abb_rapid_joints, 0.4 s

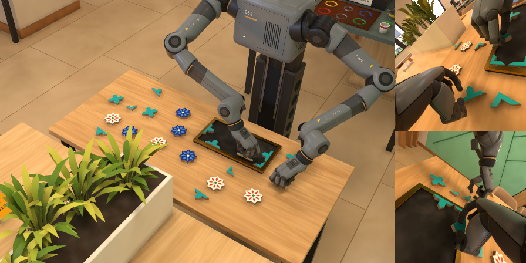R joints 60 25 -92 98 50 -35 14, 413 154 41, 0 -1 -100, 13 99 -1, 7, tips 17 29 108, 25 60 109, 6 45 64, -14 43 57. L joints -12 67 -23 114 54 -33 -2, 450 339 29, 1 0 -100, -86 51 -1, 7, tips 17 -30 108, 25 -62 109, 6 -44 75, -13 -40 66. Torso joints 738. Base. Camera 1612 747 1364, -60 -43 -67, -60 80 3
T_ROB_R: MoveAbsJ [59.6,25.2,-92.2,98.3,49.8,-35.0,14.3], vmax, fine, tool0;
T_ROB_R: g_MoveTo 6.8;
T_ROB_R: Set_thumb [16.6,29.3,107.8];
T_ROB_R: Set_index [25.1,60.2,109.5];
T_ROB_R: Set_middle [5.6,44.9,64.1];
T_ROB_R: Set_ring [-13.5,42.5,56.8];
T_ROB_L: MoveAbsJ [-12.4,66.9,-22.8,114.1,53.6,-33.0,-1.6], vmax, fine, tool0;
T_ROB_L: g_MoveTo 6.7;
T_ROB_L: Set_thumb [16.9,-30.0,108.0];
T_ROB_L: Set_index [25.3,-62.1,109.5];
T_ROB_L: Set_middle [5.6,-44.2,74.7];
T_ROB_L: Set_ring [-13.1,-40.1,66.2];
Set_torso [737.6];
Set_base [0.0,0.0,0.0];

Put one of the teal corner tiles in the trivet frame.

T_ROB_R: MoveAbsJ [59.4,25.0,-92.3,98.0,49.7,-34.5,13.9], vmax, fine, tool0;
T_ROB_R: g_MoveTo 0.0;
T_ROB_R: Set_thumb [17.8,37.0,104.7];
T_ROB_R: Set_index [24.6,53.7,106.0];
T_ROB_R: Set_middle [5.6,45.0,64.0];
T_ROB_R: Set_ring [-13.4,42.6,56.7];
T_ROB_L: MoveAbsJ [-11.9,67.0,-23.3,113.6,54.4,-32.8,-2.7], vmax, fine, tool0;
T_ROB_L: g_MoveTo 6.6;
T_ROB_L: Set_thumb [16.9,-29.4,108.0];
T_ROB_L: Set_index [24.8,-62.2,109.4];
T_ROB_L: Set_middle [5.6,-44.1,74.3];
T_ROB_L: Set_ring [-13.3,-40.2,65.8];
